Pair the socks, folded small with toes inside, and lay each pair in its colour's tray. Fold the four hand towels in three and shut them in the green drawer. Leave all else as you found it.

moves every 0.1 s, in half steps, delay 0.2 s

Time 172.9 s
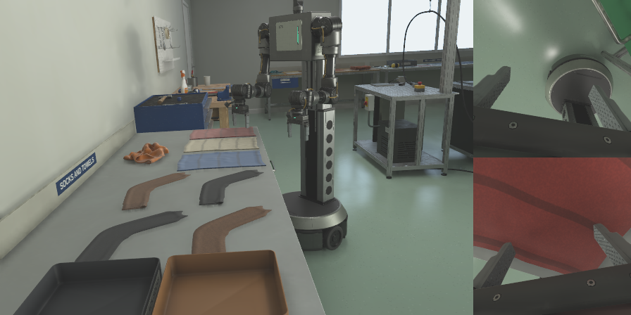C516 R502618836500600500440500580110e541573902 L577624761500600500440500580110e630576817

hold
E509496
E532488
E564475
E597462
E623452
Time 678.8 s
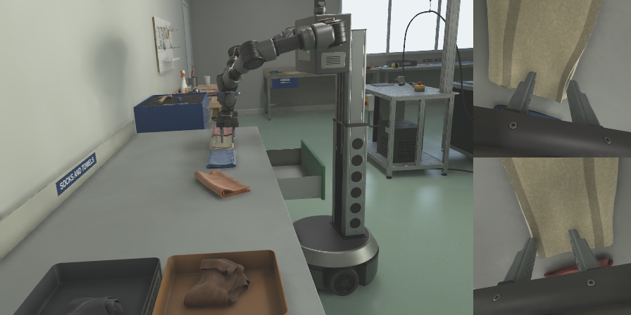C516 R483618782495600500400495500046e503515830 L483618738495600500600505500044e517511699

hold
R498500498
hold
R500500498
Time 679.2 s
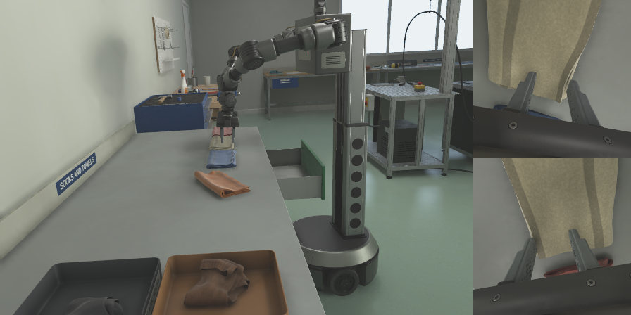C516 R483619782495600500400495500046e503515830 L483619737495600500600505500044e517511699

hold
hold
R500508502502500500500 L498508502
R500516502 L498518502
R500522502 L500524502498500500500
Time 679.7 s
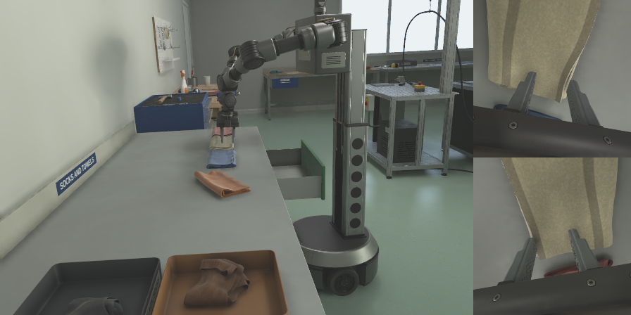C516 R483619781495600500400495500046e503515829 L483618737495600500600505500044e517511699

R500520502 L498520500
R502514502 L500512500
hold
R500500500500500500497 L500500500
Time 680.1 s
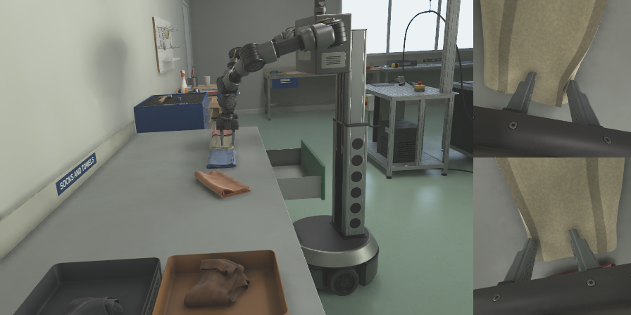C516 R483622782495600500400495500046e504518828 L483622738495600500600505500044e517514701

R500500500
hold
hold
hold
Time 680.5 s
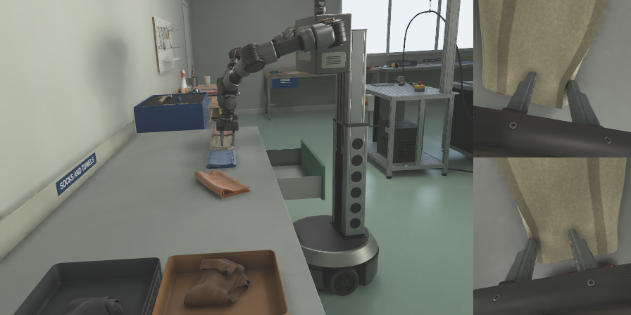C516 R483623782495600500400495500043e504518828 L483623738495600500600505500044e518515701

R500502500 L500502500
R500506500 L500506500
R500508500500500500503 L500510500
R500510500 L500512500
R500510500 L500510500
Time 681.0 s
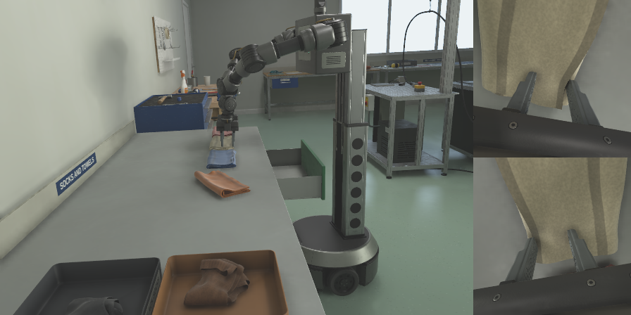C516 R483623782495600500400495500043e504518828 L483624738495600500600505500044e518515701

R500510500500500500497 L500510500
hold
R500510500
R498510500500500500494 L498510500500500500494
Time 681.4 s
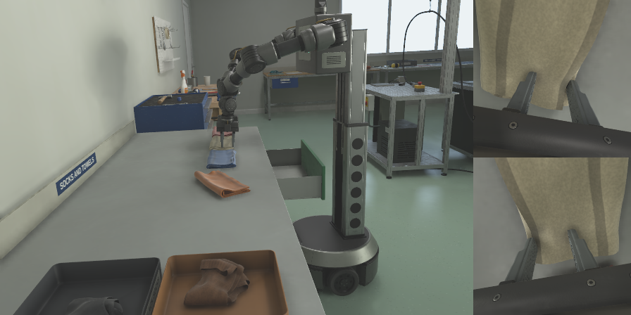C516 R483624782495600500400495500043e504519828 L483624738494600499600506500044e518516702

R494510501 L494510499
R490510501500500500492 L490510499500500498490
R488512501 L490510501500500498491
R486512500500498500490 L490510501500500498490
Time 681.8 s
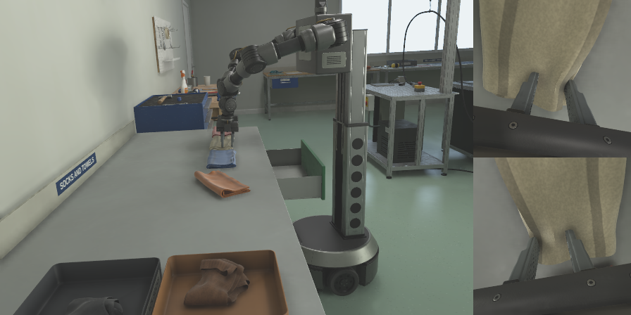C516 R482624782495600500400495500032e504519828 L482624738493600499600507500034e518516702

R486510500 L490512499
R486510502500500500490 L490512499500502498490
R486512502500500500490 L486512498500500498490
R488512503500500500492 L490512499500500498492
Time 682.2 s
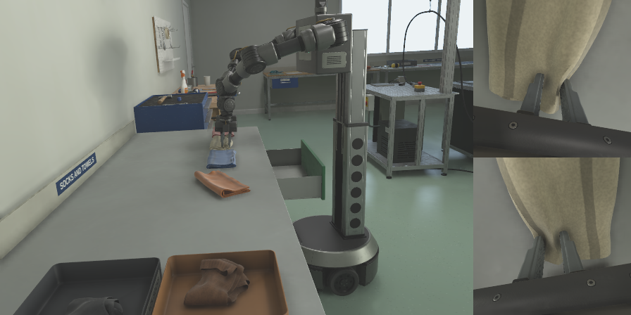C516 R481624781494600500400494499017e504519827 L480624738494600500600506500019e518517703

R492512503502500500492 L494512497500500498492
R494512503502500500494 L496512498498500498494
R496512504500500500494 L496512498498500500494
R496512504500502500495 L498512498500500500494
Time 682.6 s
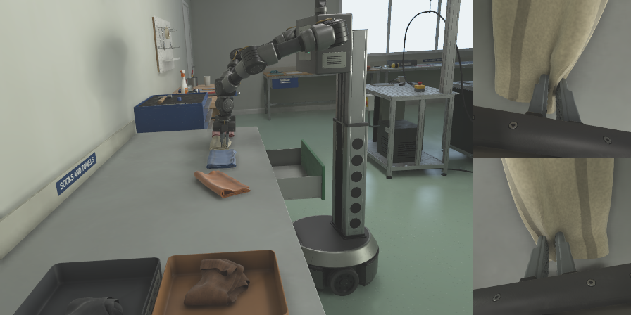C516 R479624781494600500400494499010e504519826 L479624738494600500600506500011e518517705

R496512504500502500495
R496512504502500498495
hold
L498512498498500498500
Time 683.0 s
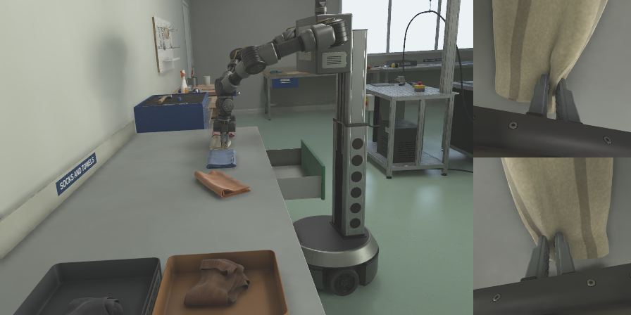C516 R479624781494600500400494500010e504519826 L479624738494600500600506500011e518517704

hold
hold
R498494504500500502500 L500492498500500500500
R502474502 L502474496502500500500
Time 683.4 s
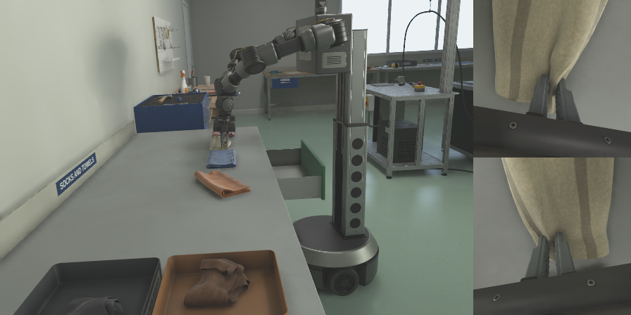C516 R479624781495600500400495499010e504519826 L479624738494600500600506500011e518517705

R506462503498502504500 L506460497
R514458502 L512454499502500500500
R522458503498500502500 L522456499502500500500
R528458501 L526458499504500502500
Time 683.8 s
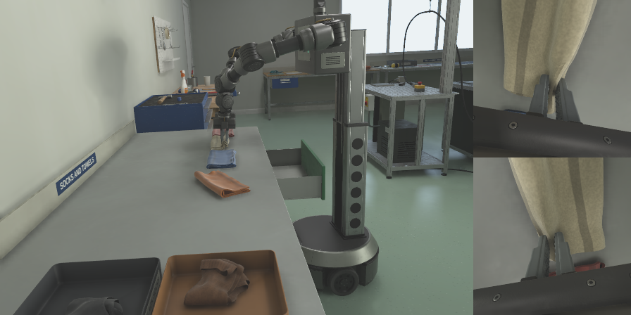C516 R479619781493600499400493500010e503516829 L479619738494600501600506500011e517513701

R532460500498500502500 L534460498
R540464501 L540462499502500500500
R546466501498500500500e496476520 L549466498502500500500e500468468
R552470502498500500500 L552468500
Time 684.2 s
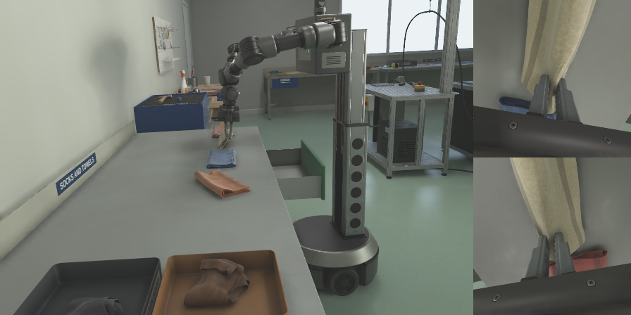C516 R486610781492600497400492500010e502511835 L486610738493600503600507500011e517507693

R556476503498500502500 L556474501502500500500
R556482501 L556480501502500500500
R556490501498500500500 L557490499502500500500
R556496501498498498500 L559494499
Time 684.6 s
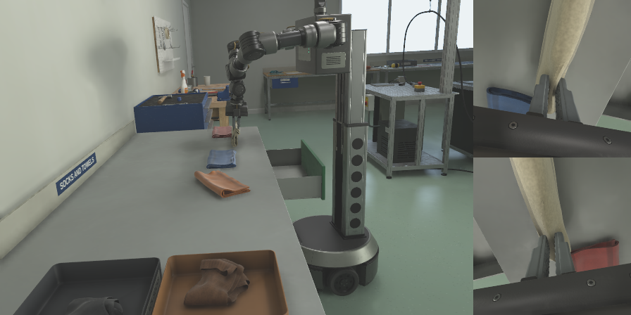C516 R496604782491599495400491500010e501507838 L496604738492600504600508500011e517501687

R560498503 L562496501502498498500
R564498503 L564496503
R566498504e499504490 L568498504
R568498504498498498500e502504486 L570498502502500500500
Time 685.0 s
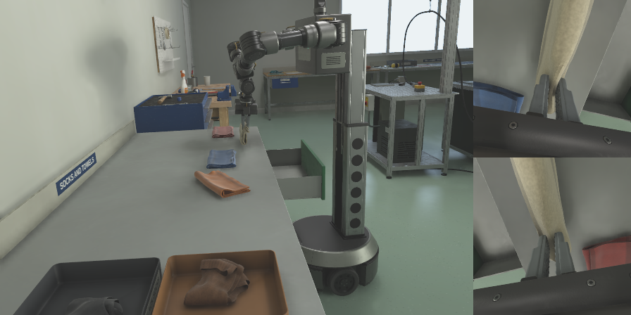C516 R508603782491599494400491500010e502508840 L508603738492600506600508501011e518501683

R570498504 L572498502502500498500
R568498504 L570498502e499506506
R568500504 L570498502502498498500e499504510
R570500502498498500500e498500464 L570498502
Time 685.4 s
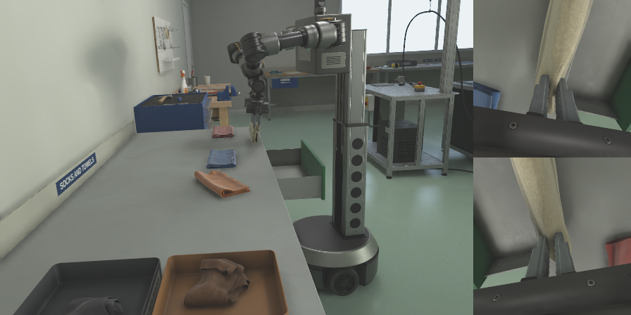C516 R522603782492599493400492499010e502510838 L523602739493599507600507501011e518503681

R568500502e500490450 L570498502
R566500502e500498448 L568500502
R564508503500500498500e506514450 L566508502500500498500
R564518503500500496500 L564518501
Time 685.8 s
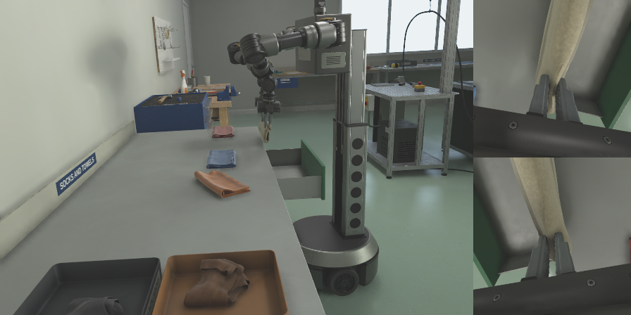C516 R536603783492599491400492498010e502510830 L537602739493599508600507502011e518504684

R562530503 L560528501
R560540501 L560540501500500498500
R560550501 L560548501
R558550501500500498500 L558550501
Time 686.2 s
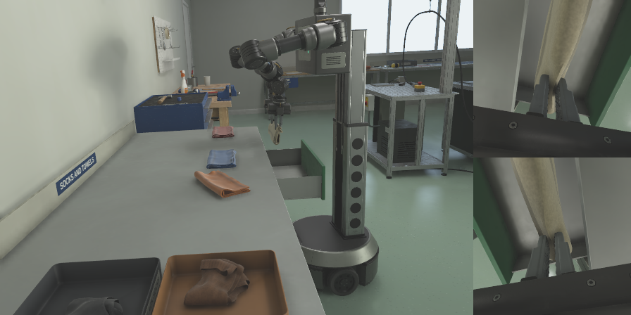C516 R547606783494599491400493498010e504515820 L548605740494599508600506502011e518511690

R538534502 L538532500
L514512500
hold
hold
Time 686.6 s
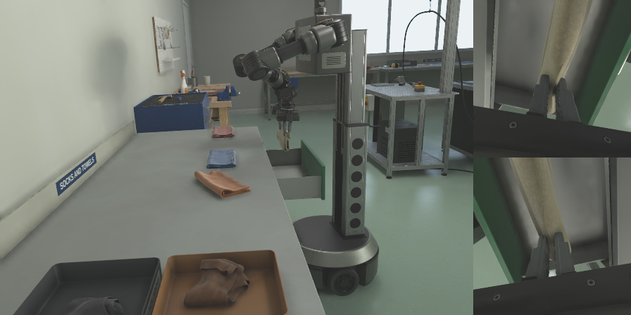C516 R558615783494599491400494498010e509527814 L559614740494599509600505502011e520523695

hold
hold
hold
hold
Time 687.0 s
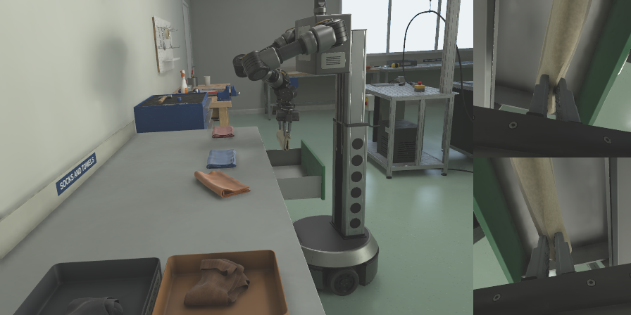C516 R558615783495599491400494498010e509527814 L559614740495599509600505502011e520523694

L500500500
R500500500
hold
hold
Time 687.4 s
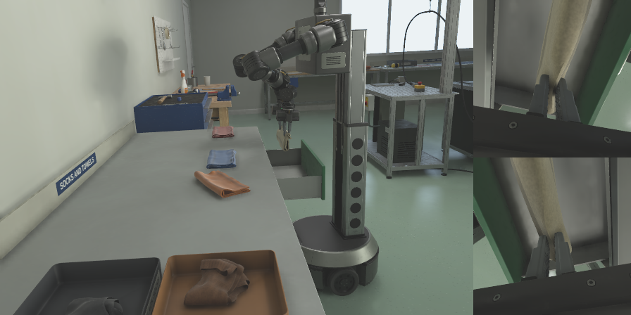C516 R558615783495599491400494498010e509527814 L559614740495599509600505502011e520523694

hold
hold
hold
hold
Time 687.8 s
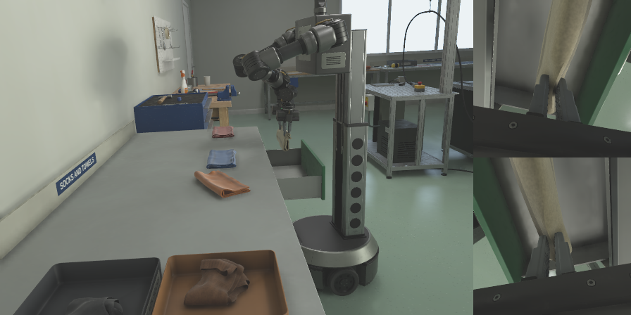C516 R558615783494599491400494498009e509527814 L559614740495599509600505502011e520523694

hold
hold
hold
hold
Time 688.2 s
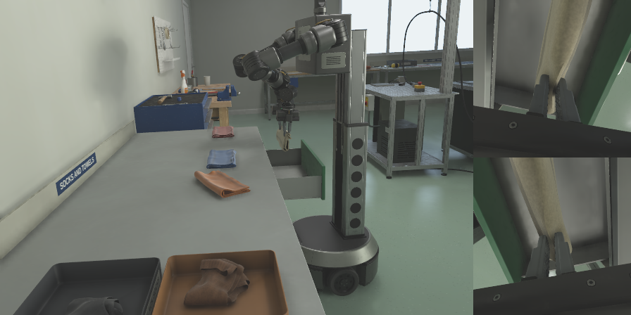C516 R558615783495599491400494498009e509527814 L559614740495599509600505502011e520523694

hold
R496518502502500502500 L496520500500500502500
R492538501501500506500 L492538499500498504500
R490548501501500508500 L490548499497498506500e520548484
R490546499501500508500 L488548499499500508500e528554481
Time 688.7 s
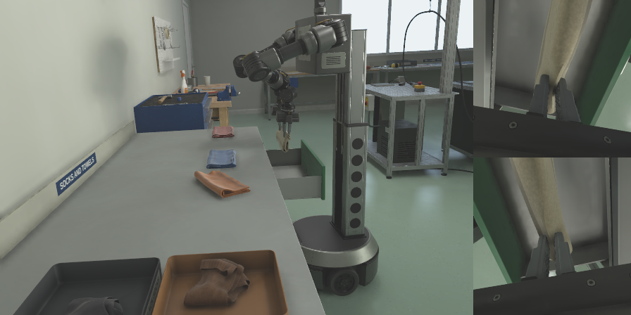C516 R557617783493599492400493498009e509528814 L559617740494599508600506502011e521524694

R492544501501500506500 L490548499499500510500e526552481
R492544501501500506500 L490546499499498510500
R492542501501500508500 L490542499499498508500
R490542501501500508500 L490542499499500508500e528542483
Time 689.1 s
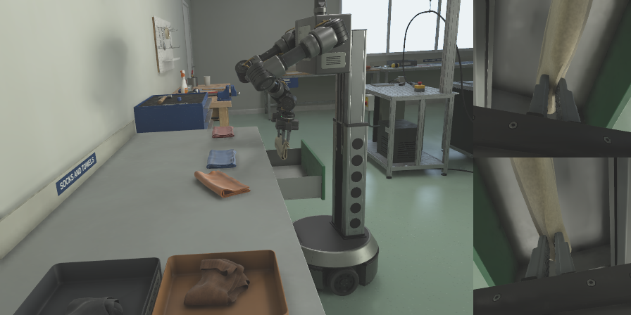C516 R555627783489599493401488498009e512536816 L556627740489599507599511502011e525534690

R490542499501500508500e519534512 L490542499499500508500e533550476
R492542499501500508500e523544525 L492542499499500510500e532544482
R492540499501500508500e527548531 L492542497499500510500
R492538501501500508500e528546533 L492540501499500508500
